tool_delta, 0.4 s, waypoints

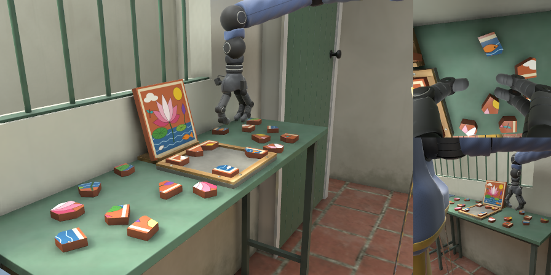R 91 327 1300, -1 100 -1, 69 2 73, 50, tips 0 -37 161, 15 36 162, -15 36 162. Base. Camera 1189, -1 28 96, 100 2 0

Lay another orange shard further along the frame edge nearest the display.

R522611515499500468501t500500500i500500500m500500500 B500500500
